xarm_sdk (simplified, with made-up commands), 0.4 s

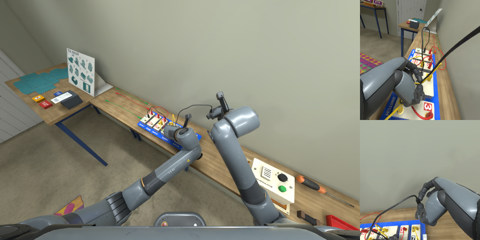R 519 -140 230, 47 55 -70, 64 -75 -16, 0, tips 17 36 107, 25 57 109, 6 45 64, -14 43 57. L 560 30 75, 68 -21 -70, -16 -98 14, 0, tips 17 -33 108, 24 -51 110, 6 -44 75, -13 -40 67. Base. Head 0 48. Camera 129 0 622, 67 0 -74, 0 -100 0
right.set_servo_cartesian([519.3, -140.3, 229.7, -167.0, -44.4, 31.1])
right.set_gripper_position(0)
right.move_thumb(17.1, 35.9, 107.4)
right.move_index(24.8, 56.9, 109.3)
right.move_middle(5.6, 45.3, 63.6)
right.move_ring(-13.6, 42.8, 56.6)
left.set_servo_cartesian([559.8, 30.2, 75.2, 168.7, -44.5, -1.1])
left.set_gripper_position(0)
left.move_thumb(16.9, -33.1, 107.8)
left.move_index(24.3, -51.2, 109.6)
left.move_middle(5.6, -43.7, 75.1)
left.move_ring(-13.1, -40.3, 66.8)
base.move(0.0, 0.0, 0.0)
head.move(-0.1, 47.9)

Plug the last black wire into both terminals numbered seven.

right.set_servo_cartesian([519.6, -140.3, 229.4, -167.0, -44.4, 31.1])
right.move_thumb(19.7, 47.2, 102.1)
right.move_index(23.9, 44.3, 101.4)
right.move_ring(-13.3, 42.0, 56.2)
left.set_servo_cartesian([560.0, 30.2, 72.5, 168.7, -44.4, -1.2])
left.set_gripper_position(5)
left.move_thumb(17.9, -41.9, 104.3)
left.move_index(23.7, -45.3, 105.6)
left.move_middle(5.6, -43.7, 72.1)
left.move_ring(-13.1, -40.3, 63.8)
